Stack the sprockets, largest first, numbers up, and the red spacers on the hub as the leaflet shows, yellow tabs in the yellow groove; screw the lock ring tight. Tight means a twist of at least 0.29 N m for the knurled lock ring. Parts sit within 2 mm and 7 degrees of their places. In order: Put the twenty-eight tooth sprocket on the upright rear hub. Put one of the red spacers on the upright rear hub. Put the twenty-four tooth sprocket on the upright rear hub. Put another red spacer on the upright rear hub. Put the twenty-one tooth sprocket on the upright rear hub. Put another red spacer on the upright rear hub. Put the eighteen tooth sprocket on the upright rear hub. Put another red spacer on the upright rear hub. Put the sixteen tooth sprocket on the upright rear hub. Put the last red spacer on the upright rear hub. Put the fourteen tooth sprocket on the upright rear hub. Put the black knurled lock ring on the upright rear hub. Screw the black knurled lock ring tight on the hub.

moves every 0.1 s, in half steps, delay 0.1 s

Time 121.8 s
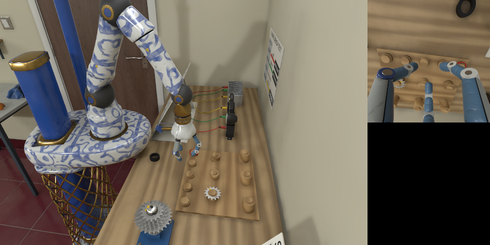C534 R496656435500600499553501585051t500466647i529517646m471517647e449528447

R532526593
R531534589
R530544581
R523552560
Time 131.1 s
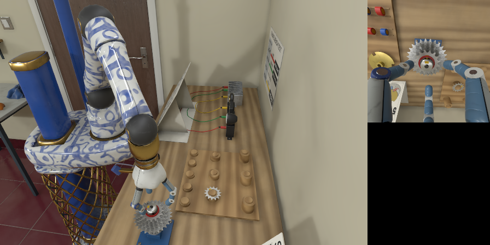C534 R475643367500600500564500577069t500458646i536521646m463521647e441532423

R584514560500536500500
R585524557502534499500
R583534558502534499500
R583542556500536500500
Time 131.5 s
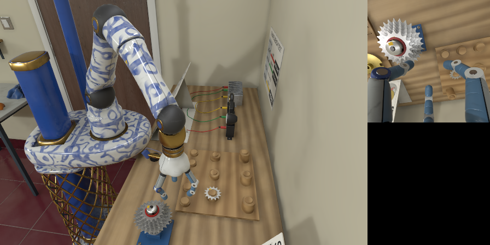C534 R493647379500600500581500558069t500458646i536521646m463522647e451535427

R580546555499536498500
R578550556499534498500
R575552552499534498500
R564556546500534500500
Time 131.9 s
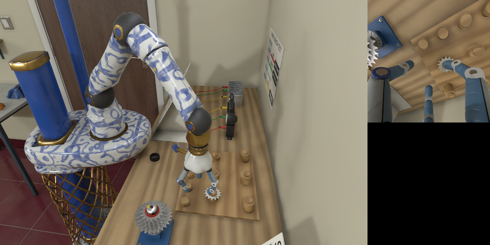C534 R510657391499600500594501535069t500458646i536521646m463522647e465542431

R547556532499534498500
R528548520499532498500
R511532509501524497500
R505518502501514497500
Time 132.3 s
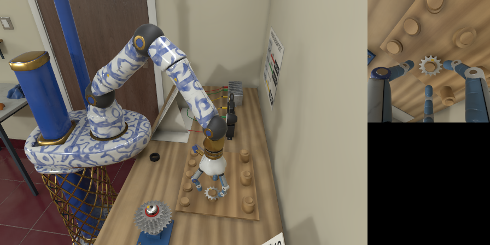C534 R519668398499600500599501511069t500458646i536521646m463522647e473549432

hold
hold
R498498501500500500500
hold
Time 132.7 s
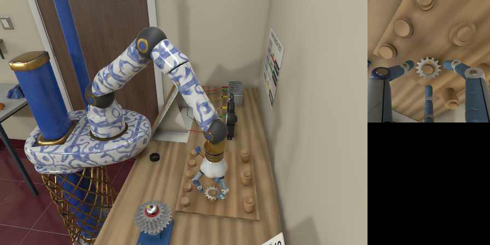C534 R519670398500600500600500507069t500458646i536521646m463522647e473549432

hold
R499508498
R499516498
R501518497501500502500
R502518499
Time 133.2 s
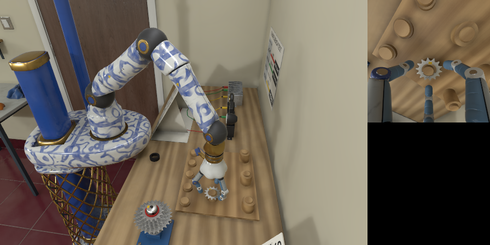C534 R519673398499600500600501507069t500458646i536521646m463522647e474551431

R500516500
R500510500
hold
hold
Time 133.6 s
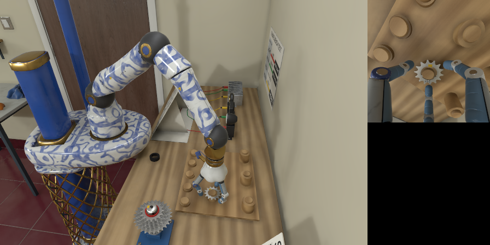C534 R519675398499600500600501507069t500458646i536521646m463522647e475553431

R500500500
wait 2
R500498500499500498500
hold
R500500500
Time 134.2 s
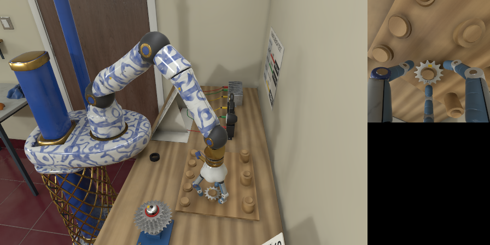C534 R519675398500600500600500507069t500458646i536521646m463522647e475552431

R500502500
hold
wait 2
Rt500505500i496497500m505497500
Rt500511500i491495500m509494500
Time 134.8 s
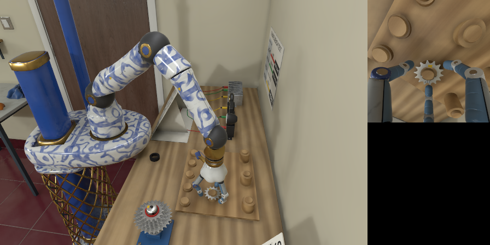C534 R519675398500600500600500507067t500459646i536521646m464521647e475553431

Rt500503500i496498500m504498500
Rt500501500m501499500
Rt500503499i497498499m504498499
Rt500507498i492495498m508495497
Rt500507498m509495497
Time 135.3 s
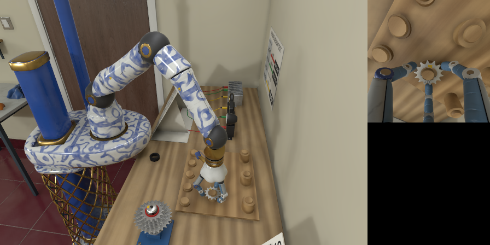C534 R519675398500600500600500507056t500464646i531518646m469518646e475553431

Rt500506499
Ri492496498m507496498
hold
hold
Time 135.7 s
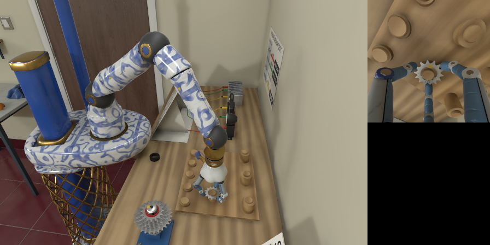C534 R519675398500600500600500507055t500465646i531518646m469518646e475553431

R500496500
R500488500
R500480500
R498472501500498500500
R498466501500492500500
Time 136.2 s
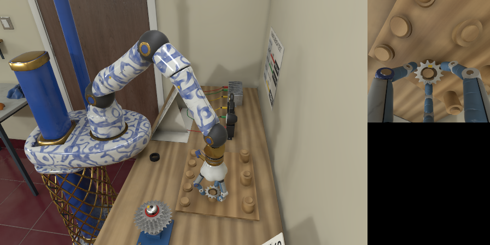C534 R519672398500600500600500507055t500465646i531518646m469518646e474550432

R495458498500484500500
R483446489500476500500
R468434479500470500500
R450436466501470502500
